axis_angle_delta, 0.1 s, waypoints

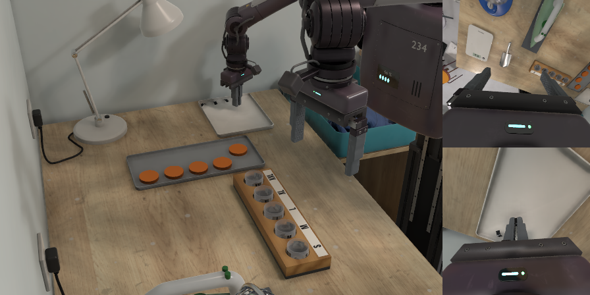R 72 -676 837, 0 0 -100, 98 21 0, 4. L 558 178 1269, 0 0 -100, 0 -100 0, 110. Base. Camera 1148 722 1774, -49 -68 -53, -81 59 -1

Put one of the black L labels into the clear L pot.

right position: 1.5 2.0 4.2; rotation: 0.60 0.80 0.02 0.3; gripper: 0.0
left position: 0.0 0.0 0.0; rotation: -0.77 -0.64 0.03 0.1
base: 0.0 0.0 0.0
